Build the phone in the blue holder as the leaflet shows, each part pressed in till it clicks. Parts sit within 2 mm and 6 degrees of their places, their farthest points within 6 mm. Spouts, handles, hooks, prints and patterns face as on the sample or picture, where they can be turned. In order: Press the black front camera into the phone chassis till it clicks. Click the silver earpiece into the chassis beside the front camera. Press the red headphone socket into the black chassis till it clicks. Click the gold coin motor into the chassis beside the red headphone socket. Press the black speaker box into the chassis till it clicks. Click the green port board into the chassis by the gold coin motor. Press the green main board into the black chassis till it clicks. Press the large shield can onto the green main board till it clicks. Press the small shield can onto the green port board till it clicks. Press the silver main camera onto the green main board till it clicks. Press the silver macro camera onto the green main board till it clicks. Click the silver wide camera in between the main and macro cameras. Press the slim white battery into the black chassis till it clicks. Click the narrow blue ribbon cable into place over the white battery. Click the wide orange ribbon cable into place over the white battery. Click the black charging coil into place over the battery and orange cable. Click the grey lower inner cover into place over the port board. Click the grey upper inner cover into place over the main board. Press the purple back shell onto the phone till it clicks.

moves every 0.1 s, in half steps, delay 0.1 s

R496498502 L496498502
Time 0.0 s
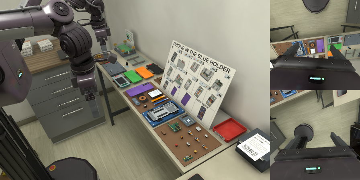C536 R456600377500600500524500403110e391521338 L453599471500600500476500597110e386522509

B502498501
B507492504
B514484508
B521476511
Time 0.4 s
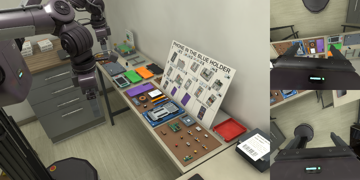C536 R459599377500600500526500403110e396521336 L455599471500600500474500597110e389522507

B527469514
B533463517
R500500496 L500500496 B537459520
B541456522
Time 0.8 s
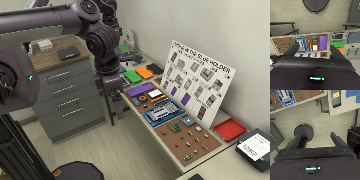C536 R477600372500600500530500405110e412521330 L469599466500600500470500595110e398522500

B543453523
B544451524
B544451524
B543453523
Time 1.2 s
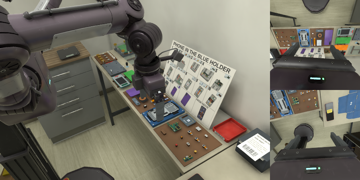C536 R505600367500600500537500407110e442521321 L490599460500600500463500593110e417522490

B540455522
B537459520
B533464518
B528469515
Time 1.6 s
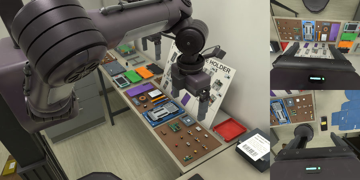C536 R534600364499600500543501410110e478521313 L512599456500600500457500590110e438522480

B521475512
B515483508
B508491504
hold
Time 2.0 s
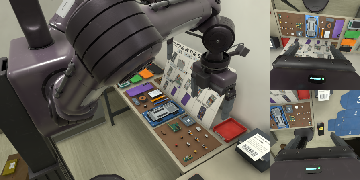C536 R545600364499600500546501411110e490521311 L520599455499600500454500589110e446522477

hold
hold
hold
hold
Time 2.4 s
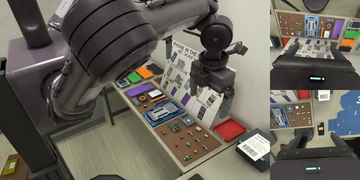C536 R543600364500600500546500411110e490521311 L519599455500600500454500589110e446522477

hold
hold
hold
hold
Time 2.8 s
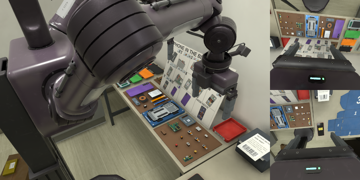C536 R544600364499600500546501411110e490521311 L520599455499600500454500589110e446522476

R496500500 L494502500
R498512500e506514506 L498514500e508516494
R498528500e504530506 L500528500e506532494
R498542500e504540506 L498542500e506544498
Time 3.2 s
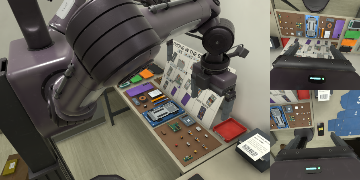C536 R544604364499600500546500411110e490524311 L520603455500600500454500589110e447525476

R498550502e506544504 L496550502e506548502
R496546502e506544504 L494548502e506548502
R494540500e504542504 L494542500e506546498
R496538500e504540506 L496540500e506544496
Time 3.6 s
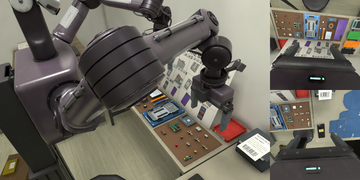C536 R544614364499600500546500411110e491534311 L520613455500600500454500589110e447535477

R496538500e504540506 L496538500e506542496
R498538500e504538506 L496538500e506542496
R498536500e504538506 L496536500e504540496
R496530500e502536508 L496530502e504538492
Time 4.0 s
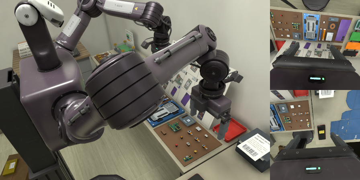C536 R544622364500600500546500411110e491541311 L520621455500600500454500589110e447542477

R496518500e498528508 L496518502e501530490
hold
hold
R496498502
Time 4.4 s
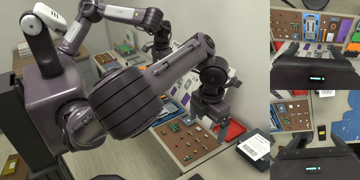C536 R544625364500600500546500411110e490546311 L520624455500600500454500589110e446547476

hold
hold
hold
R496498498
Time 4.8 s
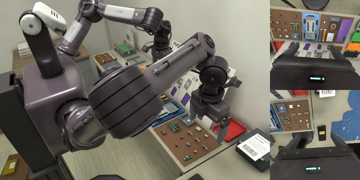C536 R544626364499600500546500411110e490546311 L520625455500600500454500589110e446548476

R498498494502502500500
R501496490504504498500
R503496486506506498500
R503496482508508498500
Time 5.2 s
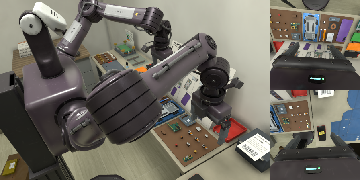C536 R545625362500600502544502410110e489547309 L520625455500600500454500589110e446548476

R505496480510510497500e488512475
R505498478512512497500e486514473
R503498478514512497500e486520467
R503500478516512497500e488528463
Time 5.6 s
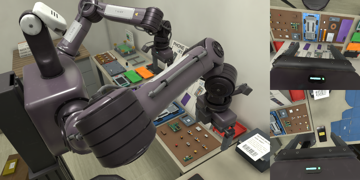C536 R546625357502599511537509407110e486550303 L520625455500600500454500589110e446548476

R505504478518512499500e488534461
R503508480518512499500e490538463
R501512486520512499500e490544461
R500516492522512501500e492550462
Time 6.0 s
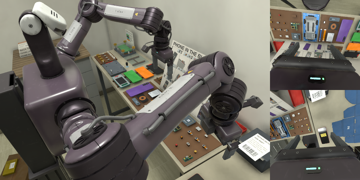C536 R548627352505596526527524407110e482561291 L520625455500600500454500589110e446547477

R498518498524510503500e494556464
R496520506524510505500e498560470
R495524514524508505500e503562476
R493526522522506507500e505562478
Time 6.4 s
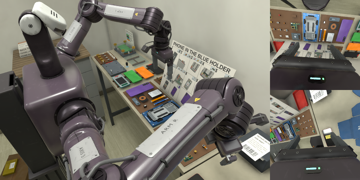C536 R548631353505591541520540410110e481571285 L520625455500600500454500589110e446548477

R490526531523504509500e511564485
R486528539523504511500e513562491
R483526547521502513500e520564495
R479524555519498513500e530566504
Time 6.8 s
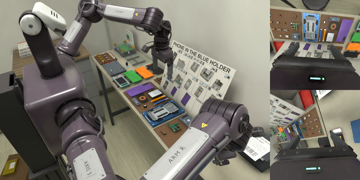C536 R547637360500582557513556418110e482585281 L520625455500600500454500589110e446548477

R478522563517494513500e535560512
R474518572517492513500e541554520
R470516576515490513500e544550525 Le504502496
R467510580511486511500e550544531
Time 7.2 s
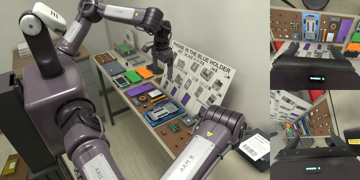C536 R542642375489574567510568427110e488597283 L520625455500600500454500589110e446548477

R465504584507484510500e554530539
R461506584504482508500e555522543
R459502581500480506500e555512549
R456500575496480504500e555502553
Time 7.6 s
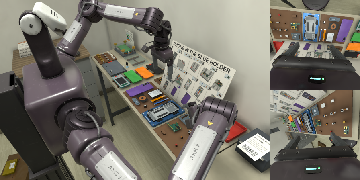C536 R535644393475569567514572432110e499604290 L520625455500600500454500589110e446548477

R456498569494480502500e551486553
R458500561492480498500e547480553
R461500550488480497500e545472555
R464502540486482495500e539462552
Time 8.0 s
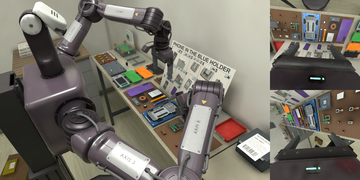C536 R526644408464573559525568431110e510602301 L520625455500600500454500589110e446547477

R470504532483484491500e531454552
R475506524481486489500e527450550
R483506515479490487500e519444551
R490506509479492485500e513440547
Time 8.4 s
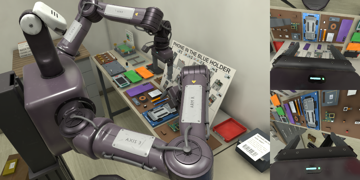C536 R520646414464584542538554425110e518589315 L520625455500600500454500589110e446547476

R498506500479492485500e509442546
R504504492479496485500e502444542
R511502487479498483500e496440538
R515498483479498481500e494444536
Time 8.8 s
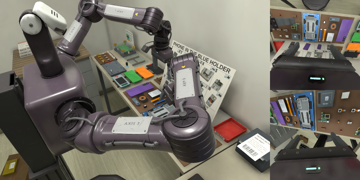C536 R521648413473593526547536419110e518576323 L520625455500600500454500589110e446547476

R519496481481500483500e490448533
R521494479481504483500e486448531
R525492478483504483500e486452527
R525490478485504485500e485458523
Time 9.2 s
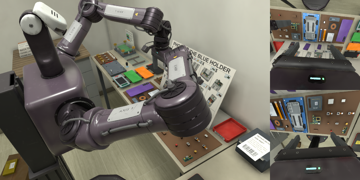C536 R527646408486598513549518415110e515564328 L520624455500600500454500589110e446547476

R523490479487504487500e483462521
R521488479489504487500e485468519
R517488481489504489500e487474517
R515490483491504490500e489478515
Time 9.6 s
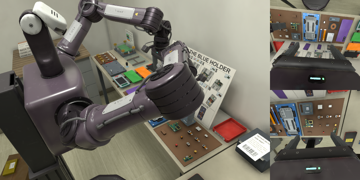C536 R532645404495600505547507412110e512558331 L520625455500600500454500589110e446547476

R511490487494502492500e491484513
R508492492496502494500e495488510
R504494494e496494508
hold
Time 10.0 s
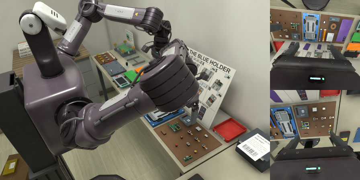C536 R534643401500600501546501411110e509554332 L520624455500600500454500589110e446547476

hold
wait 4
R494498500
hold
hold
